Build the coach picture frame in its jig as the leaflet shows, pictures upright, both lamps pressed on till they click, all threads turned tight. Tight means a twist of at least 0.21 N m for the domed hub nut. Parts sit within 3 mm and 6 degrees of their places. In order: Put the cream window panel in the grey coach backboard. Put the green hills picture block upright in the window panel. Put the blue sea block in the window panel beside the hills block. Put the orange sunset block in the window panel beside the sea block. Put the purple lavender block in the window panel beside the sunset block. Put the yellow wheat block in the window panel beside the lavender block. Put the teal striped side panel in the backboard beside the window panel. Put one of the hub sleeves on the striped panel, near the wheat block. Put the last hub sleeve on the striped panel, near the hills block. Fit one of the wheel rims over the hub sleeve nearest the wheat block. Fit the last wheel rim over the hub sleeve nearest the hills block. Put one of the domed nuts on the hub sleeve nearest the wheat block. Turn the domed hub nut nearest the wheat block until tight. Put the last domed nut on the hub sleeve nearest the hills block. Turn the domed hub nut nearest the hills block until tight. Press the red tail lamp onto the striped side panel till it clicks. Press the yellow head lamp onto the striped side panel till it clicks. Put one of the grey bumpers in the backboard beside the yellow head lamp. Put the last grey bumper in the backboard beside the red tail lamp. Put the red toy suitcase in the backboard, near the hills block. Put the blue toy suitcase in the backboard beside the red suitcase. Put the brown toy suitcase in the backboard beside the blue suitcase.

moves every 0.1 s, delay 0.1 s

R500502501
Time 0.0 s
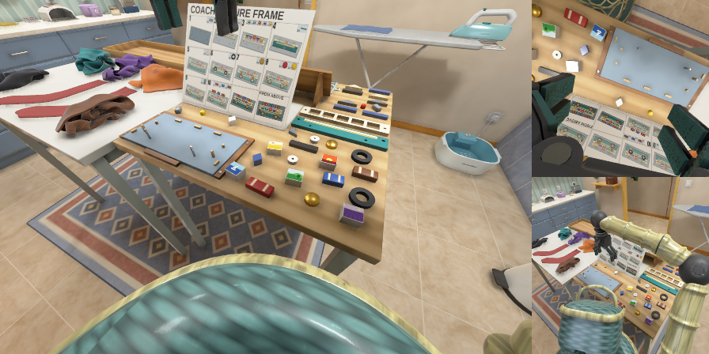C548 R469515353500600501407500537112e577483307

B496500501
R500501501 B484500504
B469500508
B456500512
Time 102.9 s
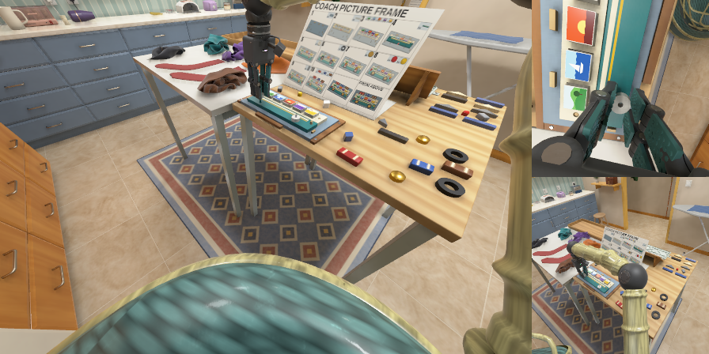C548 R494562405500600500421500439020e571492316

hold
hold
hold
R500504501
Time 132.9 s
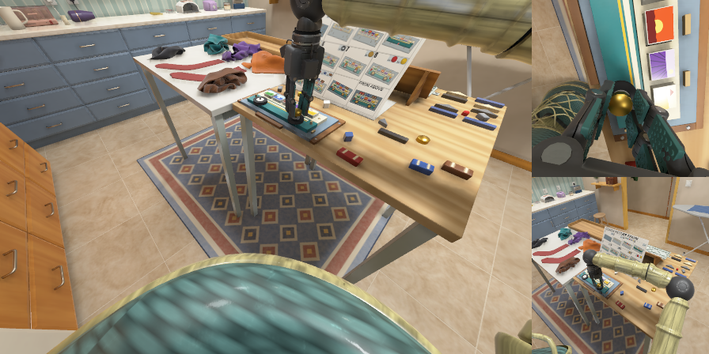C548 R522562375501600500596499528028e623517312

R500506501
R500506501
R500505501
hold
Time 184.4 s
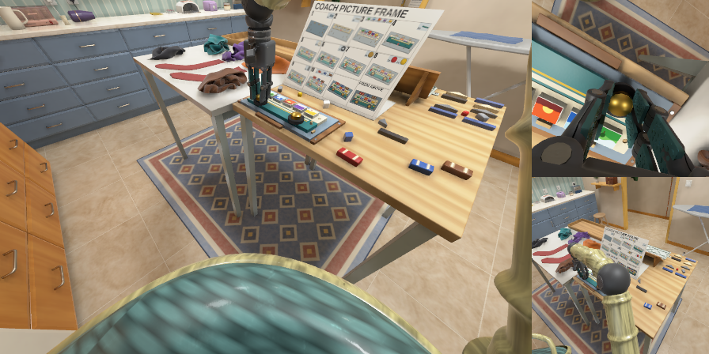C548 R494564405500600500417499556027e553480306

R501502502499500500510
hold
R501502502500499499500
hold
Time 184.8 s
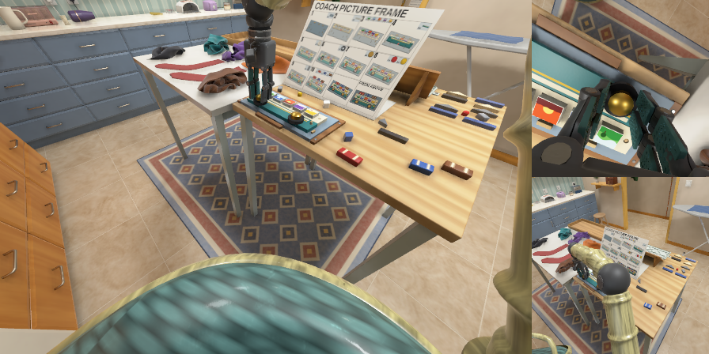C548 R495564405500600500417500556037e553480306

R499501500500499500500
R500501501500483500500
R501502501500460500500
R501502501500446500500e529508507
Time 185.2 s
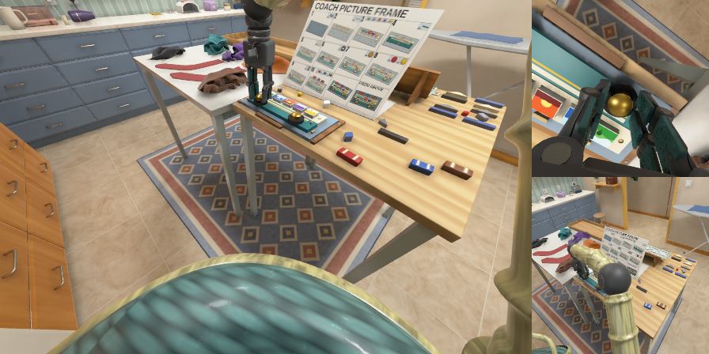C548 R494564405500600500405500531037e556482308

R501501501499442500500
R500501501499442501500
R499502501500443501500e526512508
R500502501500443500500
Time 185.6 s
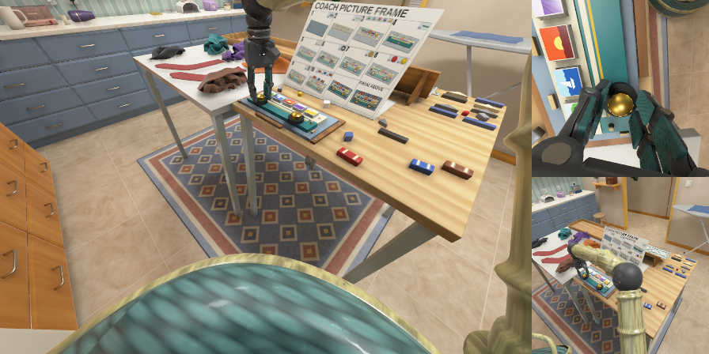C548 R495564405500600500415500448037e569489314

R500502501500442500500e522514508
R500502501500442500500
R501502501500443500500e519515508
R500502501499444500500
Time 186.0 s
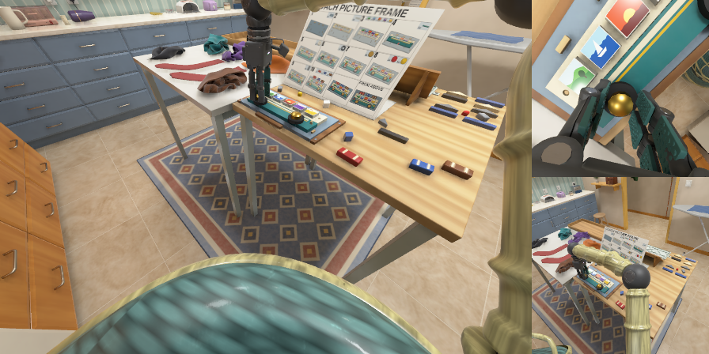C548 R494564405500600501484501401037e577498320

R500502502499444500500
R500502501500445501500e514514507
R500502501500445501500
R501502501500445500500e511514506
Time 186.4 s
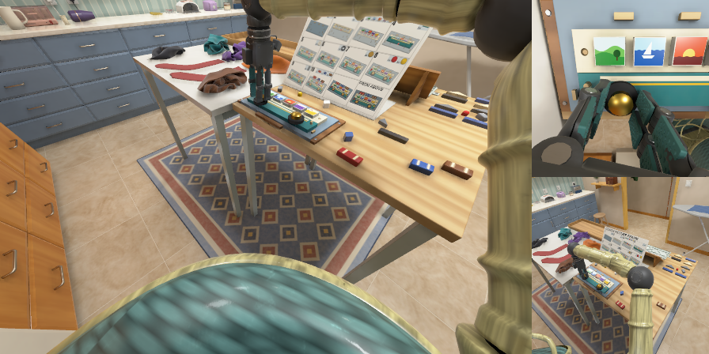C548 R495564405500600500570500428037e582507325

R499502501500445500500
R500502501500445500500e509513505
R500502501500446500500
R500502501499446500500e506512505
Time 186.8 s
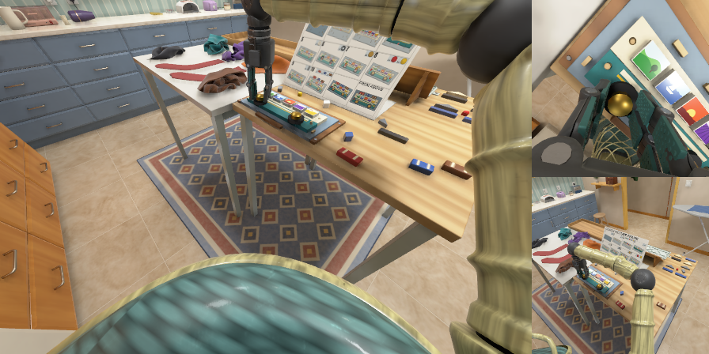C548 R495564405500600500600500492037e586515329

R500501501499446500500
R500502501500452500462e505510503
R500502501500472500500
R500502501500490500500
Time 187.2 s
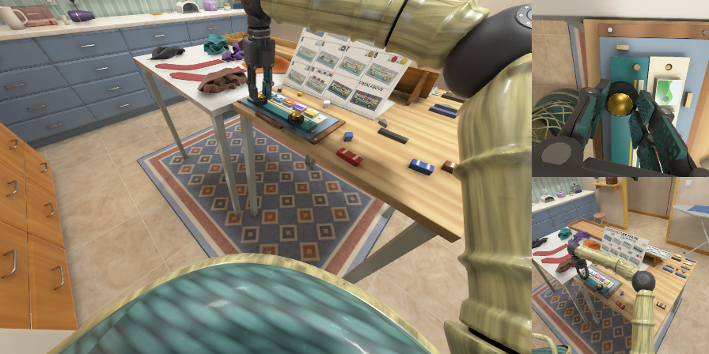C548 R494564405500600500585500553029e587521332

hold
R500502501500505500500
R500502501500525500500
R500502501500543500500e498481491
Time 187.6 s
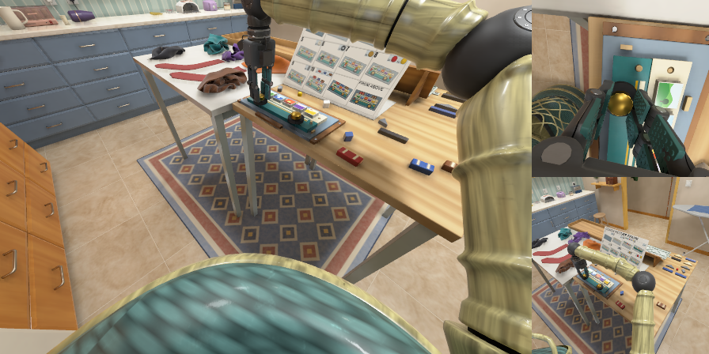C548 R495564405500600500591500541029e587519331

R500502502500552500500
R500502502500554500500e495477489
R500502502500555500500
R500502502500555500500e494475488
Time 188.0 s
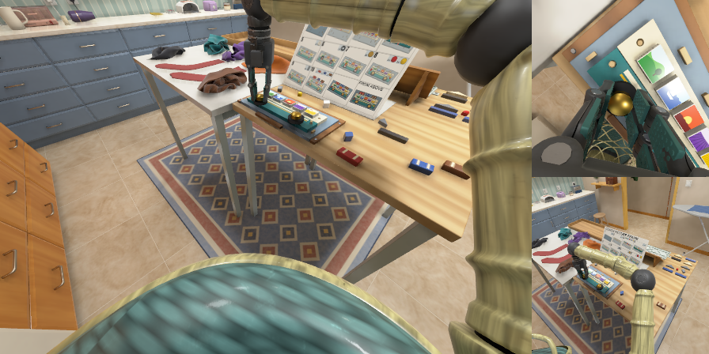C548 R494564405500600500589500455029e585512328

R500502502500555499500
R500502502500555499500e491474486
R500502502500555499500
R501502502500555500500e488474485
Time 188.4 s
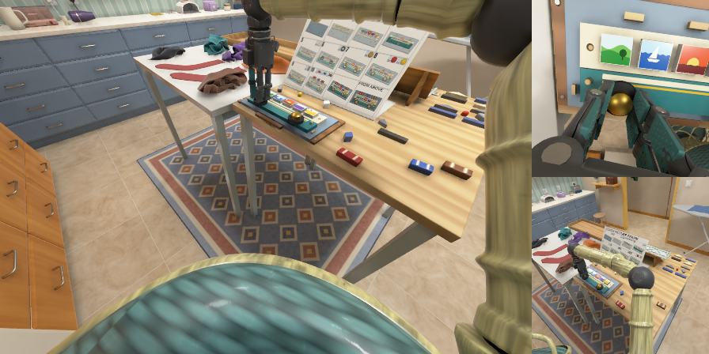C548 R494564405499600500528500404029e581504324

R501502502500556499500
R501502502500557499500e484472483
R501502502500557499500
R501502501499558499500
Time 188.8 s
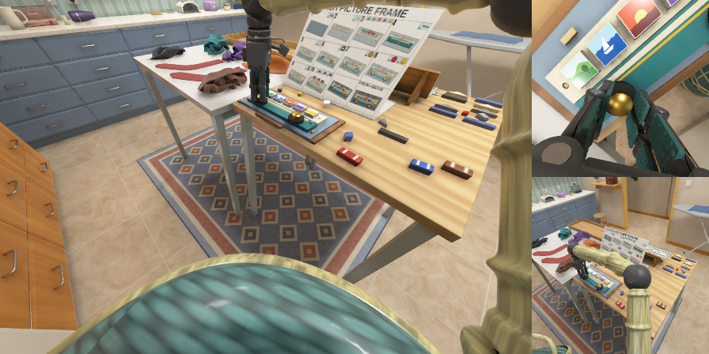C548 R494564405499600500456500410029e575496319

R501502501499558499500e479473481
R501502501500558499500
R501502501500557499500
R501502501500557499500e473475479
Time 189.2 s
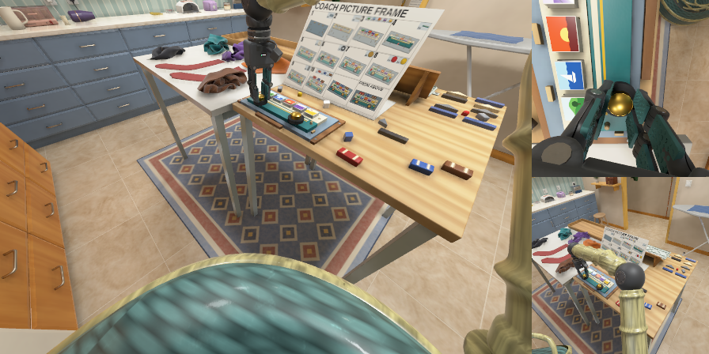C548 R494564405499600500403500475029e565487313

R501502501500558499500
R501502501500558499500
R501502501500545499500e474481481
R501502501500522499500
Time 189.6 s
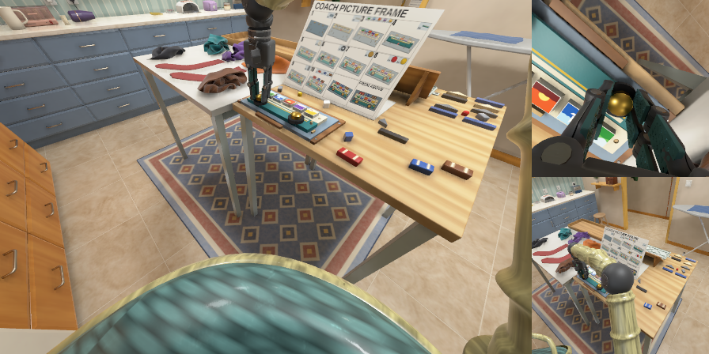C548 R495564405499600500414499551029e555480307

hold
hold
R501502501499500499510
R500502501499500499508
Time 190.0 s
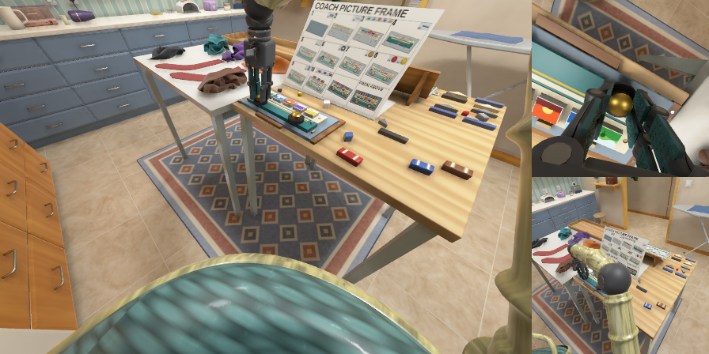C548 R495564405500600500417500556030e554480307

R500501501
R500501501500499500500
R500501501500495500500
R500502501500476500500
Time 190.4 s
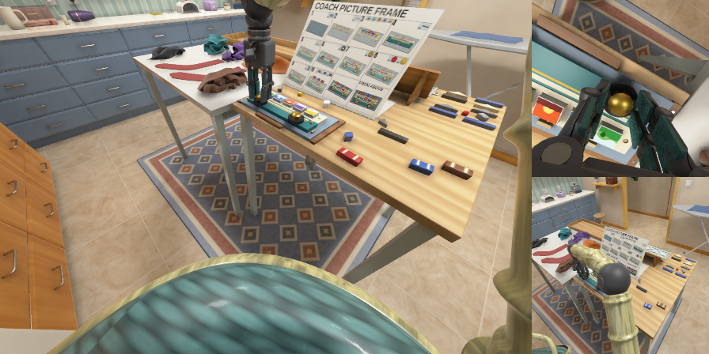C548 R494564405500600500413500550037e554480307

R500502501500455500500
R501502501500444500500e530509507
R501502501500443500500
R500502501500443501500
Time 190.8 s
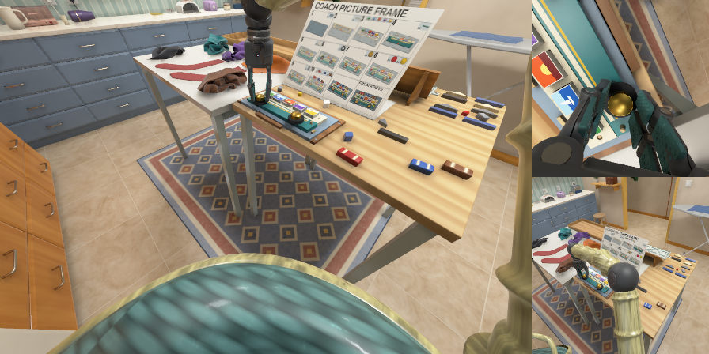C548 R495564405500600500404500471037e564486312

R499501501499442501500e525513509
R501501501499442500500
R501502502500442500500e521514508
R499502501500443500500
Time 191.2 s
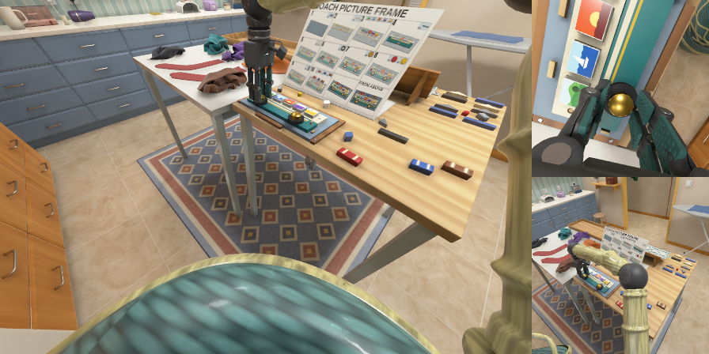C548 R495564405500600500450500413037e574495318

R500502501500443500500e518516508
R500502501500444500500
R501502501500445501500
R500502501499445500500e513514506
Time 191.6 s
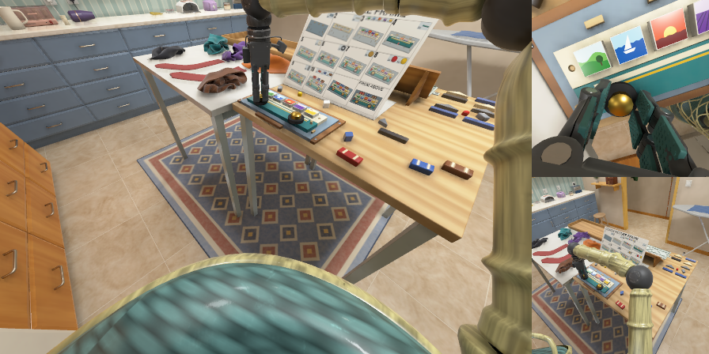C548 R495564405500600500541500409037e581503323

R500502501499445500500
R500503502500445500500e510514506
R500502501500445500500
R500502501500445500500e509513505
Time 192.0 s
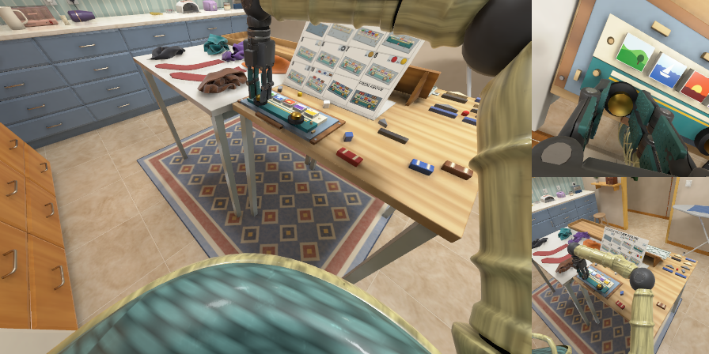C548 R495564405500600500595500468037e585512328

R500502501500445500500
R500502501499446501500e507513505
R500502500499447500500
R500502501500457500463e504508502
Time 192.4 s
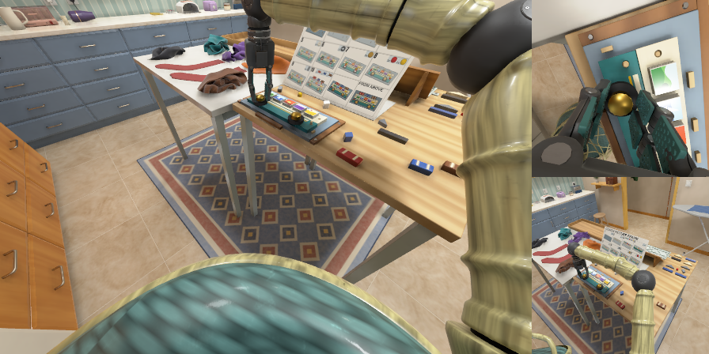C548 R495564405500600500593500537037e587520331

R500502501500478500500
hold
hold
R500502501500510500500
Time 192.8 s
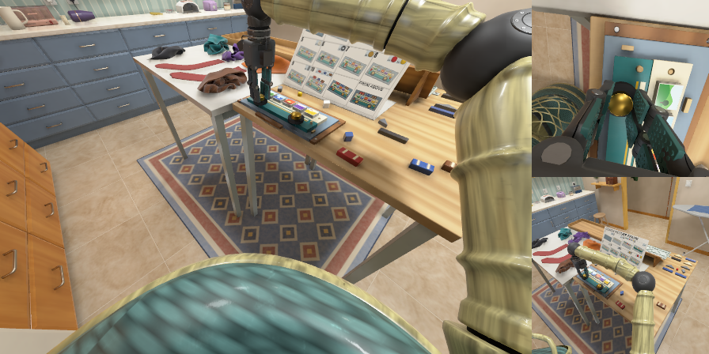C548 R494564405500600500585500553027e587522332

R500502501500530500500e499485493
R500502501500547500500
R500502501500553500500e497477489
R500502501500554500500
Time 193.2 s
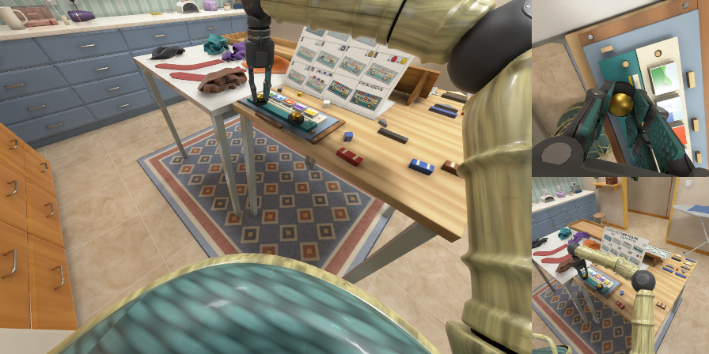C548 R494564405500600500599500488027e586516329

R501502501500555500500e494476489
R500502501500555499500
R500502502500555499500e492475487
R500502502500555499500
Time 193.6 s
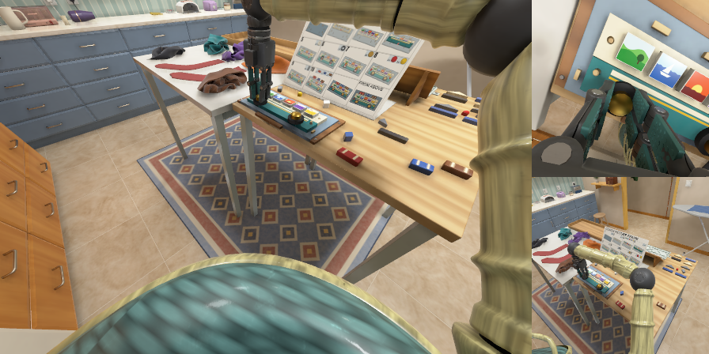C548 R494564405500600500567500426027e583509326

R501502502500555500500e490473485
R501502501499555500500
R501502501499556499500e486473484
R500502501499557499500
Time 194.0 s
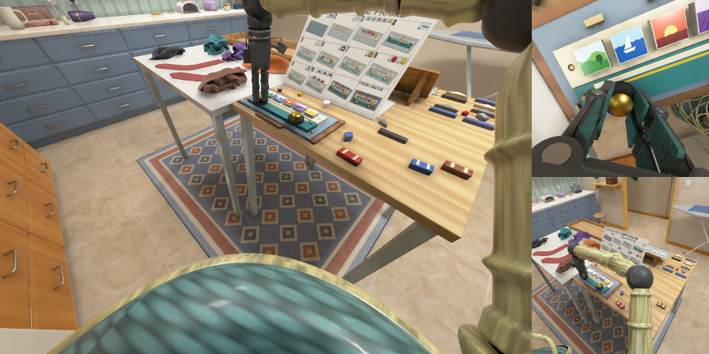C548 R495564405499600500491500400027e579500321

R500502502500558499500e482473483
R500502502500558499500
R501502502500557499500
R500502501500557499500e476473480
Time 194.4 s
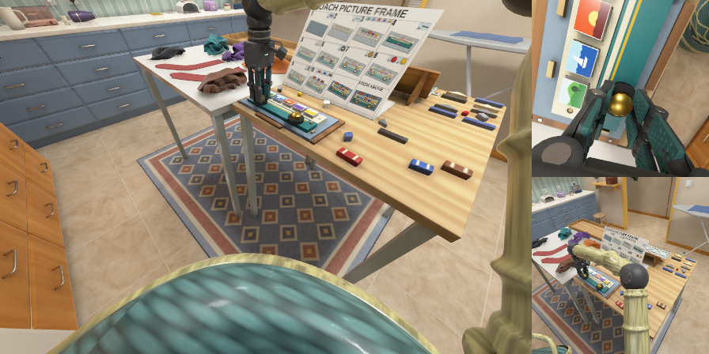C548 R495564405500600500413500451027e570491316

R500502501500558499500
R500502501500558499500
R500502501500558499500e471476479
R501502501499556499500
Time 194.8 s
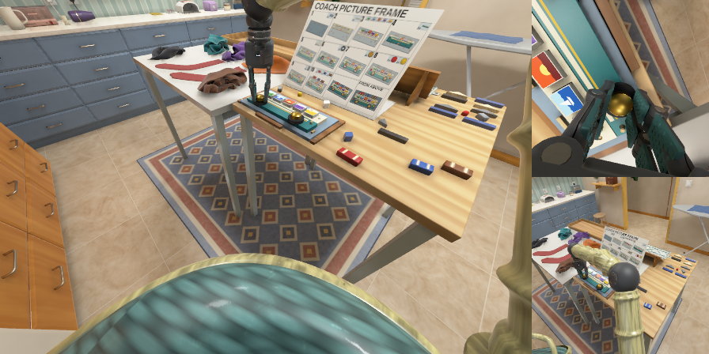C548 R494564405499600500406499534027e560483309

R501502502499538499500
R501502501500516499500
hold
hold
